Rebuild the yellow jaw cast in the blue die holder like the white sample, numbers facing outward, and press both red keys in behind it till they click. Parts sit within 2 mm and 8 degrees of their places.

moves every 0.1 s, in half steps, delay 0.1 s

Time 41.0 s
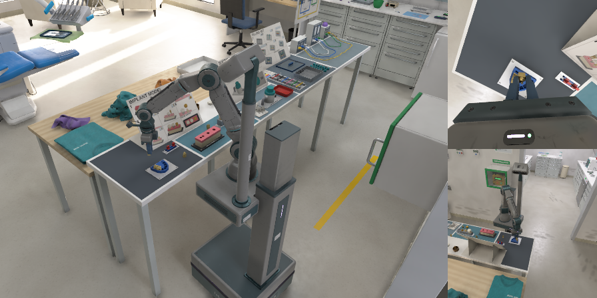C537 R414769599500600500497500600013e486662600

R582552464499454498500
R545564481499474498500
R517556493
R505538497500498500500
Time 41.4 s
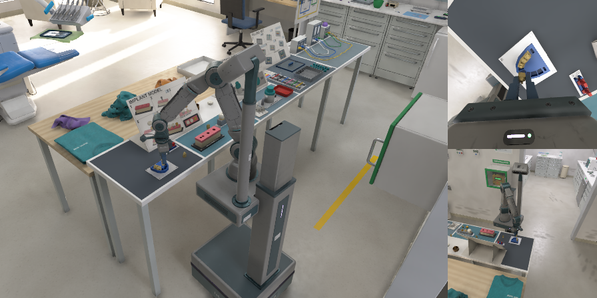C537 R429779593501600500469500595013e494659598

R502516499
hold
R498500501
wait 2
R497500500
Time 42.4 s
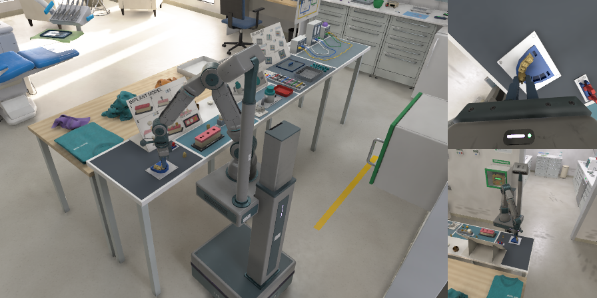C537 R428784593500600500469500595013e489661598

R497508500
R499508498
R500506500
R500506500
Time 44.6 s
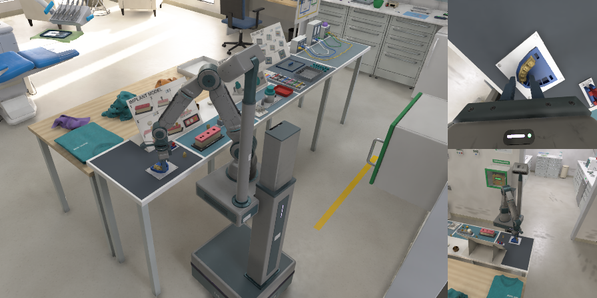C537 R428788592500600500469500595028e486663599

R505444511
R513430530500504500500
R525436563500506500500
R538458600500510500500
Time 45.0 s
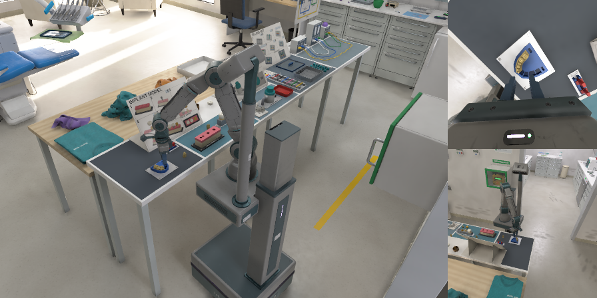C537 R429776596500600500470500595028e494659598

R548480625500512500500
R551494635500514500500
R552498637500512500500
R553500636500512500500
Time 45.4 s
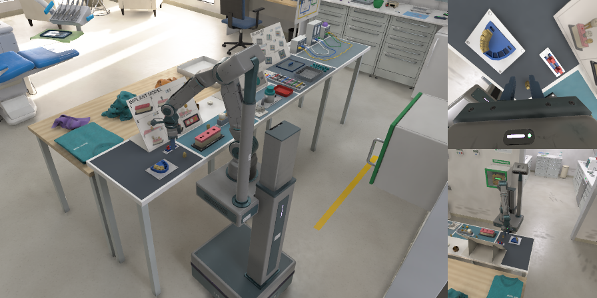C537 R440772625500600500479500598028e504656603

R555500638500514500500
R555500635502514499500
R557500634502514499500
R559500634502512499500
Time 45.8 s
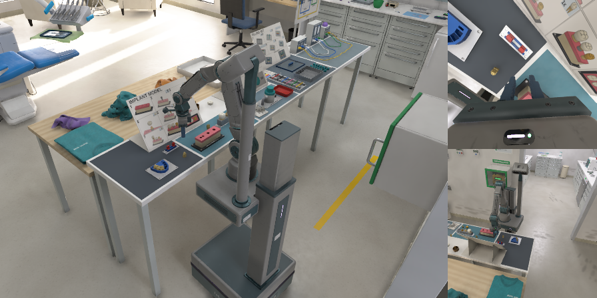C537 R449772649500600499487501599028e505657609

R561500633500512500500
R564500631500514500500
R568500628502514499500
R572500628502514499500
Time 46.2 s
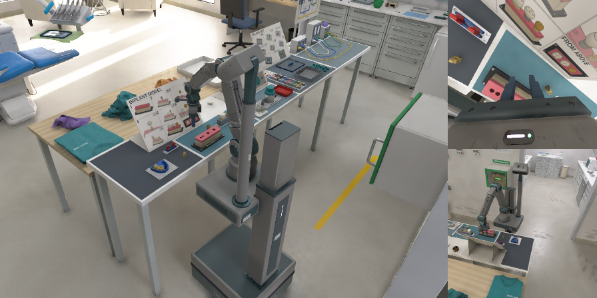C537 R462772676500600499496501600028e505660619

R572500628503512500500
R575500625501512502500
R579498623500512500500
R580500622502514499500
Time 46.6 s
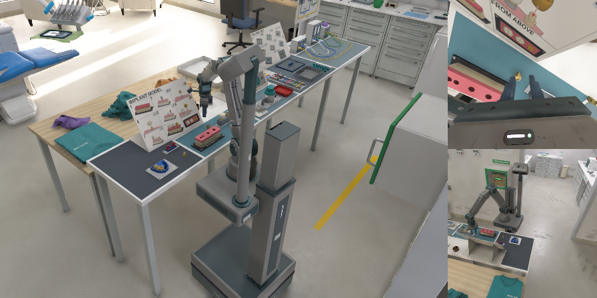C537 R476772702499600499505501600028e506665632

R582500621502514499500
R584500617500514500500e514548573
R587500617500514500500
R585500619502512499500
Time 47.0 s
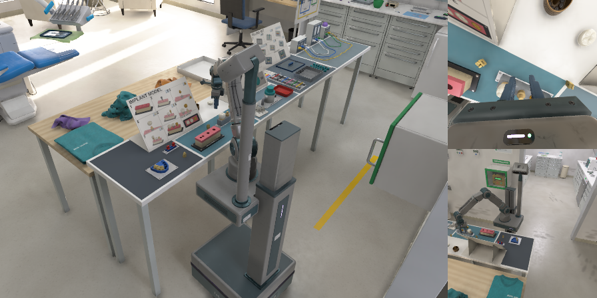C537 R493772727500600499515501599028e509674647

R585502619502512499500
R584508617503512500500
R571522602501512502500
R552540574
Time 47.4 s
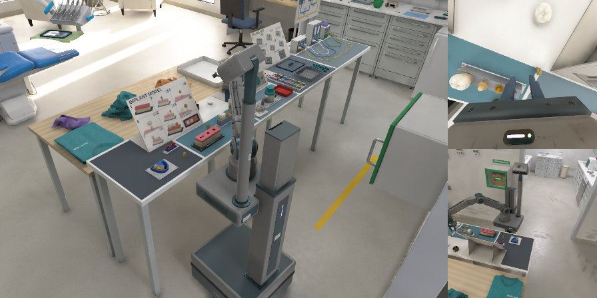C537 R512774753499600499525501597028e517694668

R529546541502504499500
R511540516
R501524504
hold
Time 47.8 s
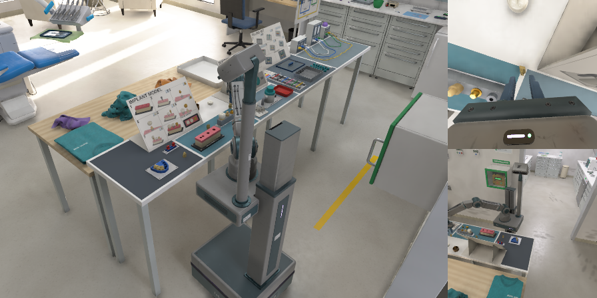C537 R516781759500600499527501596028e519702673

hold
R499500498
hold
R500504500
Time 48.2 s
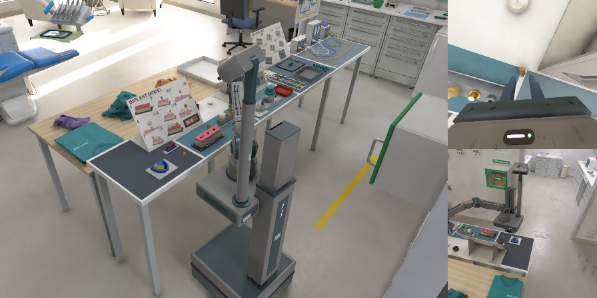C537 R515782759500600500526500596028e519702673

R500518500500494500500
R498536501500490500500
R498540501500490500500
R498532501500492500500
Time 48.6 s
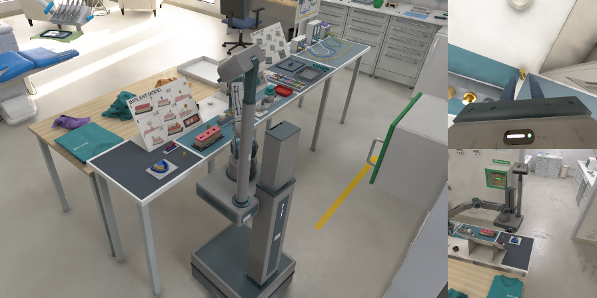C537 R515787759500600500522500598028e519703674

R500518500
hold
hold
hold
R500498500500500500471
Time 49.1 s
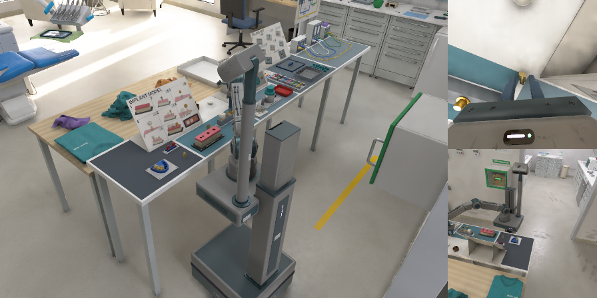C537 R515790759500600500520500598028e519705675

hold
hold
hold
R500488500
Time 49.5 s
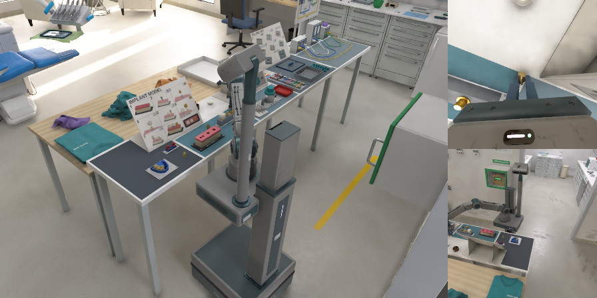C537 R515790759500600500520500598013e519705675

R500468500
R497440495500498500500
R492416486
R479410459500492500500
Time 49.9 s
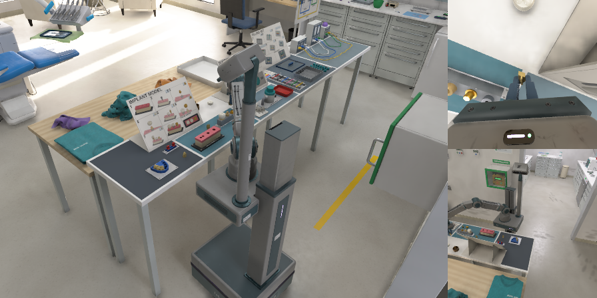C537 R515782758500600500519500598013e519703673

R459424421498482501500
R442450389498476501500
R435476375500474500500
R430494371500472500500
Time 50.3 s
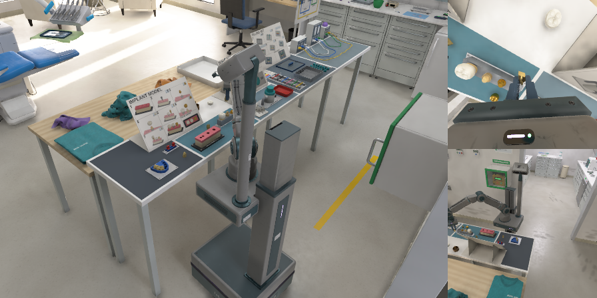C537 R506769742499600500507500600013e517685661

R430500368497470500500
R431500370497472500500
R431500370498472501500
R431500370500472500500
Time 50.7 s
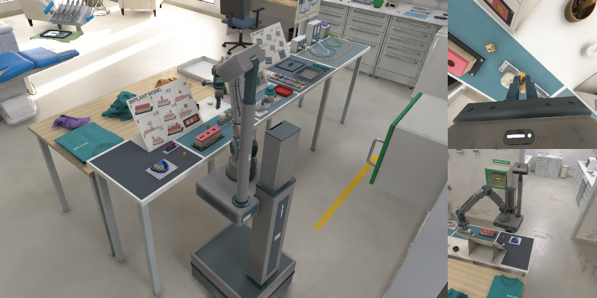C537 R492768715500600500487500599013e514669642

R430500371500472500500
R430500371497472500500
R430500371497472500500
R431498370498472501500
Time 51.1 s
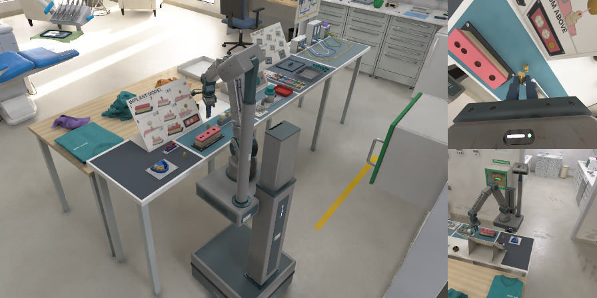C537 R479768689500600500467500594013e513661626

R430498371500472500500
R430500371500470500500
R430500371498470501500
R431500370497472500500
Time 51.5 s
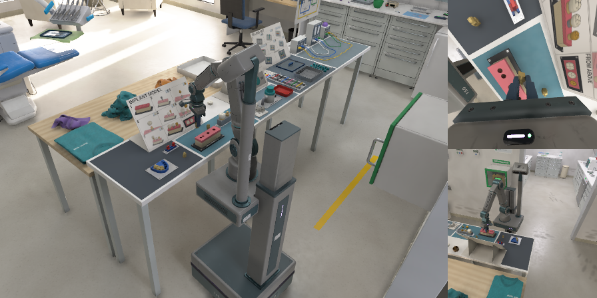C537 R464768662500600501448500586013e513656612

R432500372497472500500
R431500373500472500500
R429500374498472501500
R430500371498472501500
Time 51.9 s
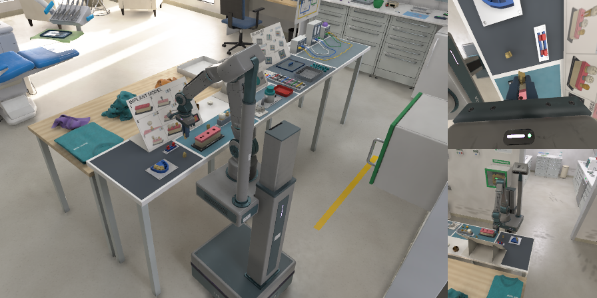C537 R451768635500600500432500574013e512655603

R428502372498472501500
R431508373500472500500
R433520376500472500500
R443540398498478501500
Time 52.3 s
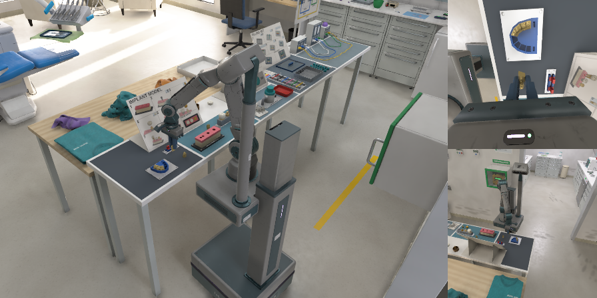C537 R437769609501600500419500559013e507655601

R463562433498486501500
R483564468498492501500
R494550492
R500528500
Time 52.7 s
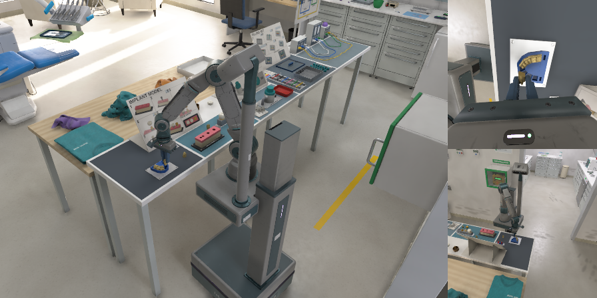C537 R431781597500600500414500551013e494659603

hold
R501502502
hold
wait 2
R500500500
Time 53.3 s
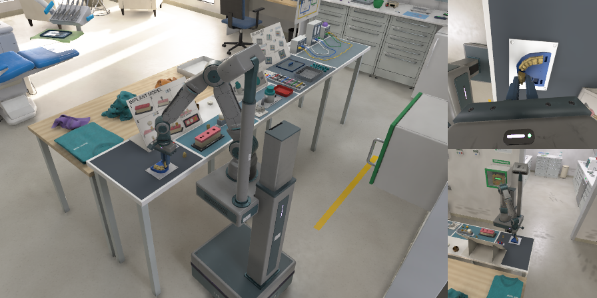C537 R431783597500600500414500551013e492661604

R498502497
R497506495
R497508495
R497508495
R498506497
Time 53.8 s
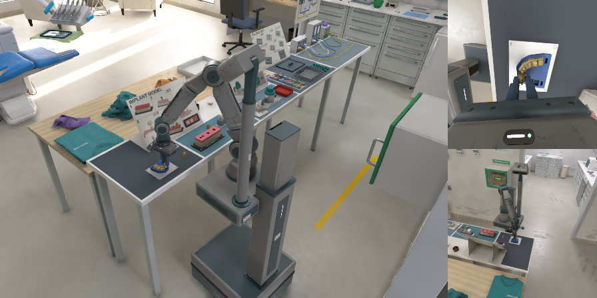C537 R430784596500600500414500551013e491661604

R498508497
hold
R500506500
R501506502
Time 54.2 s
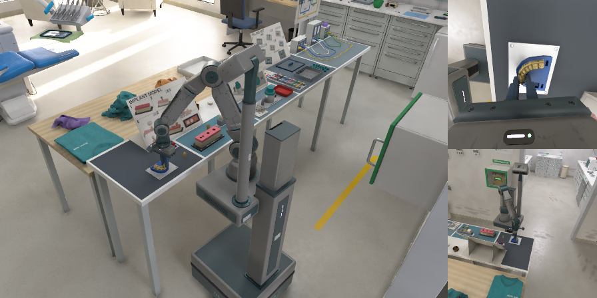C537 R430785595500600500414500551013e489662605

R501510502
R500510500
R500508500
R500504500
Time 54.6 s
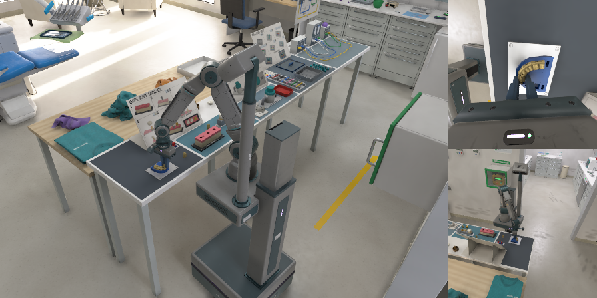C537 R430787595500600500414500551013e488662605

hold
hold
R500502500500500500515
hold
hold
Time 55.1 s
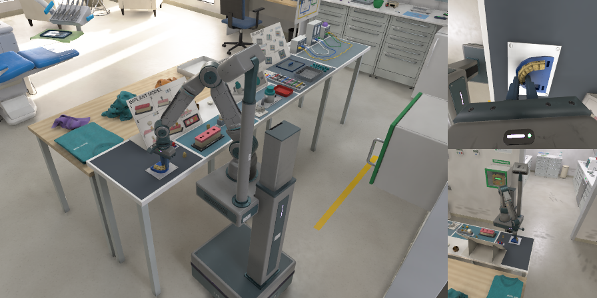C537 R430788595500600500414500551018e488663605

hold
R500488500
R500468500
R507444507500504500500
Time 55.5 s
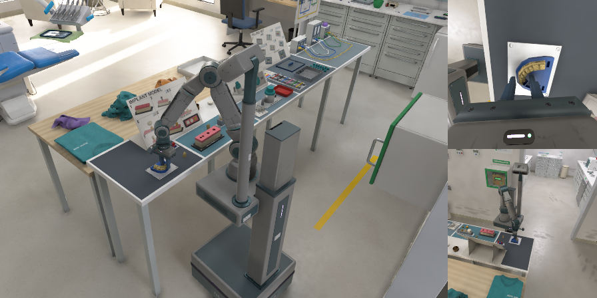C537 R430787595500600500414500551028e488662605

R519430521500512500500
R541436545500526500500
R567456575499544498500
R588478597499556498500
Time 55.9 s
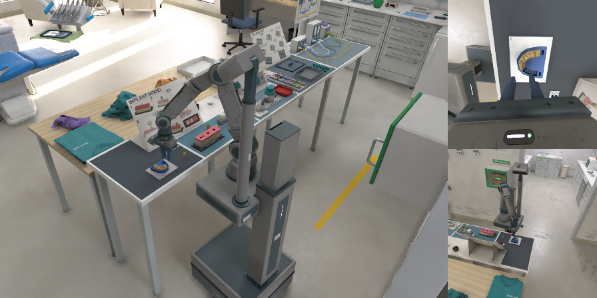C537 R433775600500600500419500558028e500657602

R593490606500562500500
R593498606500562500500
R593500606500562500500
R594500607499562498500
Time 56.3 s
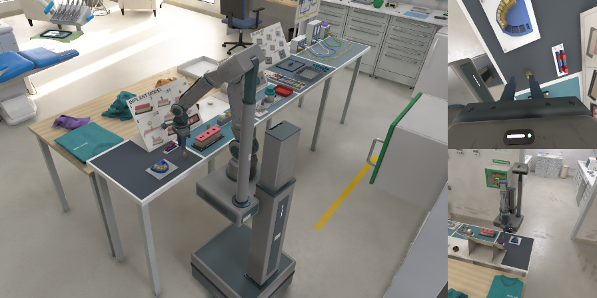C537 R451772620499600499449500586028e513654599

R596500606500562497500
R596500606500562497500
R594500607502562499500
R594500607502562499500
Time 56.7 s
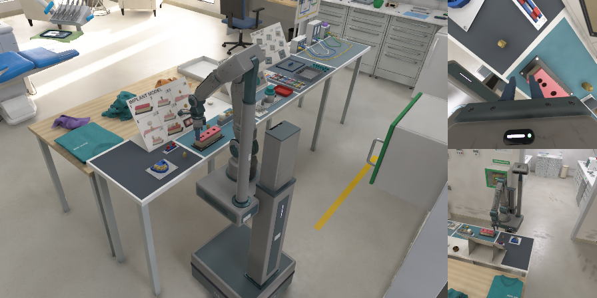C537 R470772642500600499490501600028e518653599

R594500607502562499500
R594500607500562497500
R594500610500562497500
R594502610502562499500
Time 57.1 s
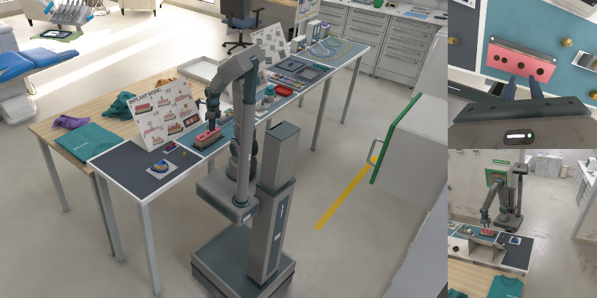C537 R489772664499600499534501594028e519654606

R594502607502562499500
R594500607500562500500
R594500610499560498500
R594500610500560497500
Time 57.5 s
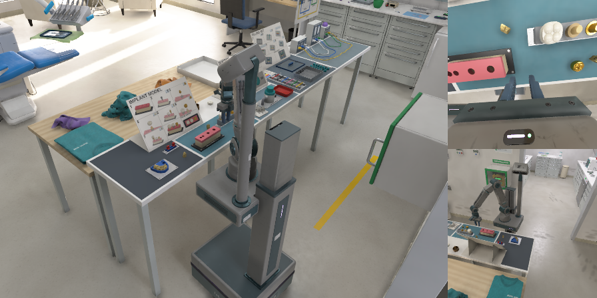C537 R508772686499600499570501571028e519657619

R594500607502562499500
R593502606502562499500
R593508606502560499500
R577522590502550499500
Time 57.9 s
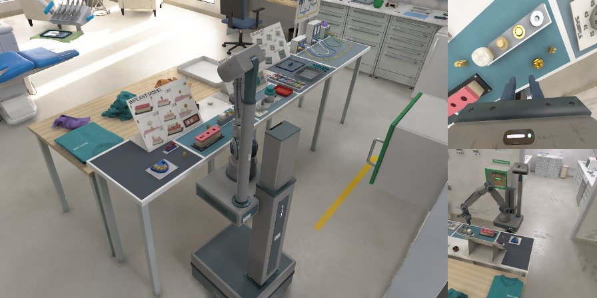C537 R527772708499600499594501534028e520664636

R555540562502536499500
R530546533502520499500
R512540514500508500500
R501524504
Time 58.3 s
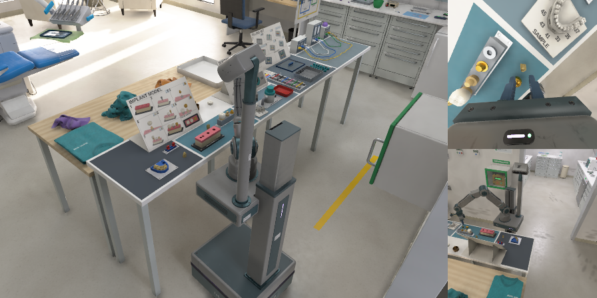C537 R539779722500600499600501508028e522674650

hold
R499502498
hold
hold
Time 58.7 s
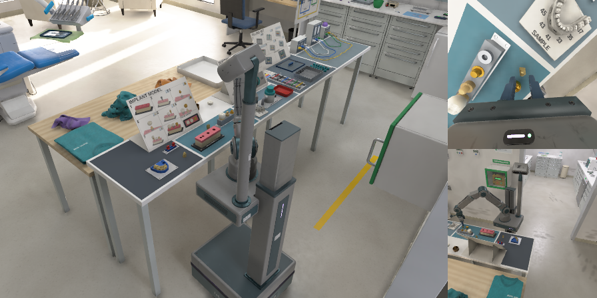C537 R539782723499600499600501507028e522675651

R500520500502498499500
R501538502e494516516
R501544502500496500500e495518521
R501532502
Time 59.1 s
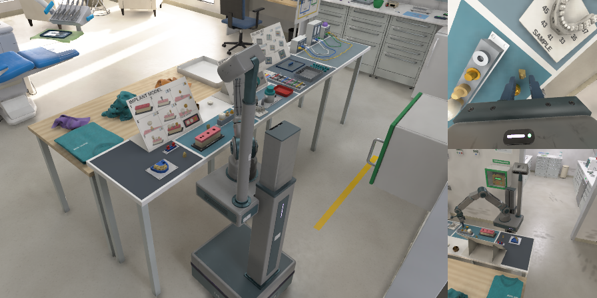C537 R540787723500600499600500508028e522676653

R499516498
hold
hold
hold
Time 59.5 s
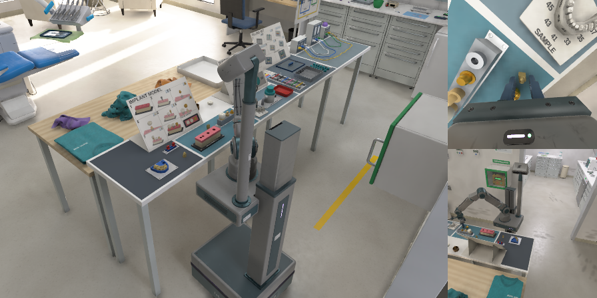C537 R539790723499600499600501509028e522678655

hold
R500500500500500500472
hold
hold
hold
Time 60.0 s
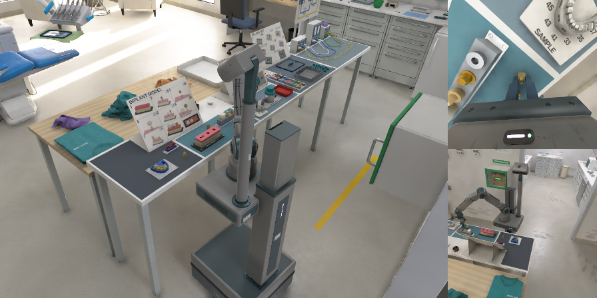C537 R539790723499600499600501509014e522678655

R500488500
R500468500
R498440497500498500500
R490420490500492500500
R471414469500476500500
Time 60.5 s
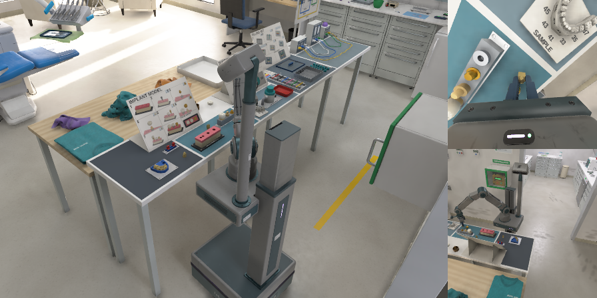C537 R539784723499600499600501510014e522676652

R442426438500454500500
R418450411500434500500
R405474398498424501500
R402492395498422501500
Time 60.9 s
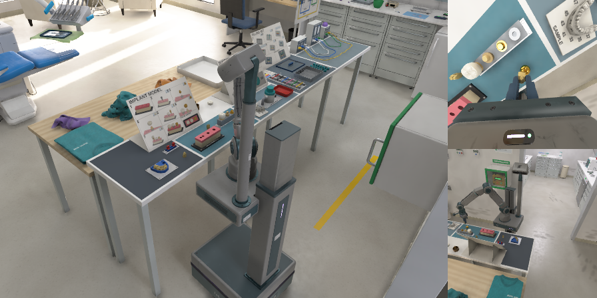C537 R529769712500600500593500538014e520665636

R401500393498420501500
R400502392500420500500
R401500393500420500500
R402500395498420501500
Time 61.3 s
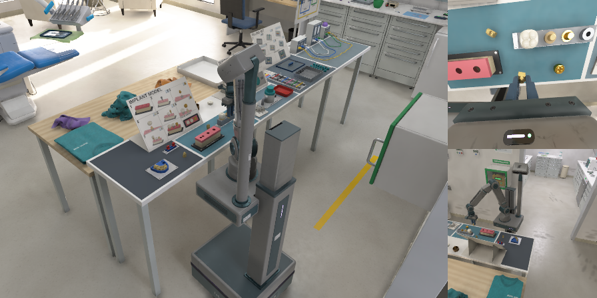C537 R510768690500600500558500581014e520657619

R402500395498420501500
R402500395500420500500
R400500395500420500500
R401500393498420501500
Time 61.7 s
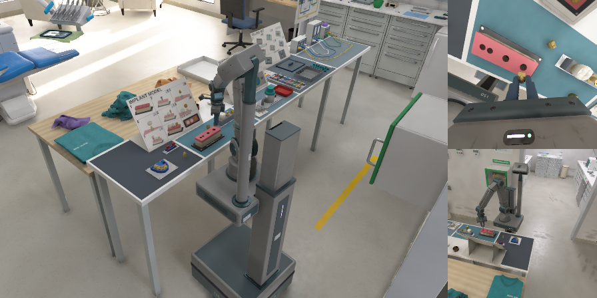C537 R490768668500600500505500600014e520654606

R402500395498422501500
R402500395498422501500
R401500396498420501500
R401500396498420501500
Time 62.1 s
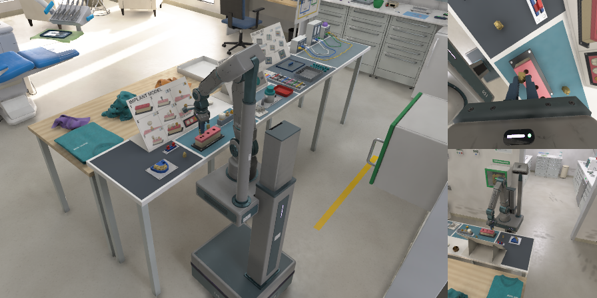C537 R470768646500600500451500587014e519653599

R401500396498420501500
R400500395498422501500
R398500396498422501500
R399508397498422501500
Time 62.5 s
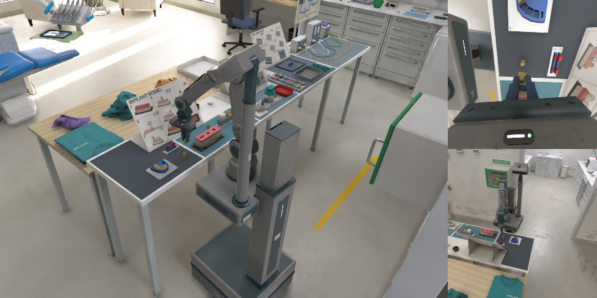C537 R451768624500600500412500547014e514654599

R403522399500422500500
R421542418500438500500
R449560448498460501500
R476562476498482501500
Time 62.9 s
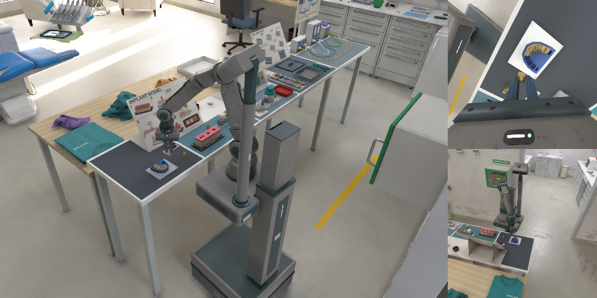C537 R432772604501600500400501497014e500657603

R490548492500494503500
R497528500
R501512502
hold
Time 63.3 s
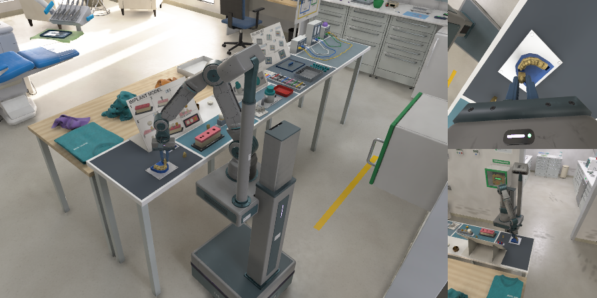C537 R429782601500600500401500489014e491661607

hold
hold
R500502497
R501504492
R501506492
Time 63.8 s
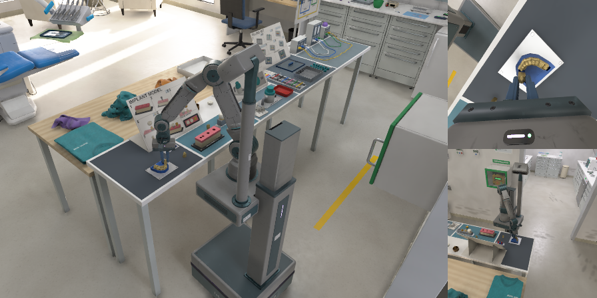C537 R429783601500600500401500489014e491661607

R501508494
R500508497
R500508497
R500508497
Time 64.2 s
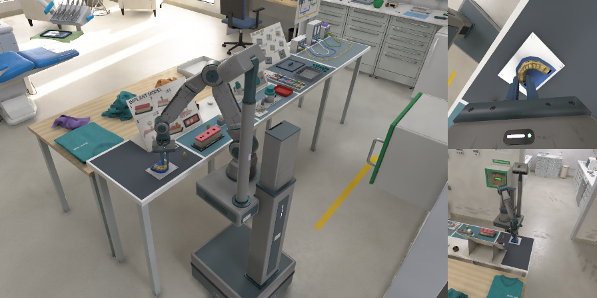C537 R429785599500600500401500489014e490662607

hold
R500506500
R500508500
R500510500
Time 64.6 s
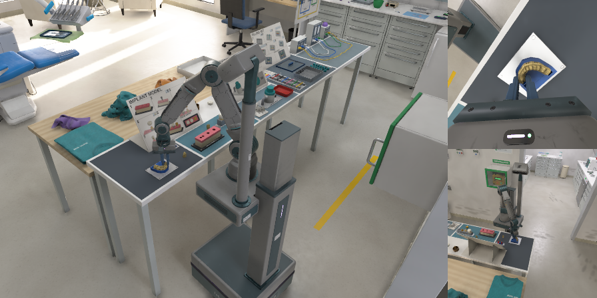C537 R429786599500600500401500489014e489662607

R500510500
R500508500
hold
R500500500
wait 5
R500500500500500500514
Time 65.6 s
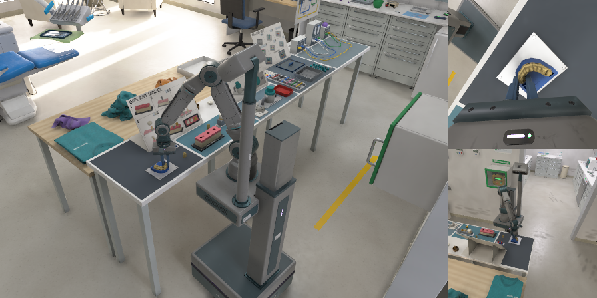C537 R429787599500600500401500489014e488663607

hold
hold
hold
R500494500
R500476500
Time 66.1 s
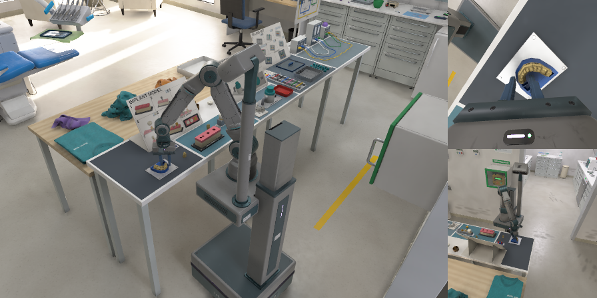C537 R429787599500600500401500489028e488663607

R503454505500502500500
R510436518500508500500
R521432541500516500500
R541448576500532500500
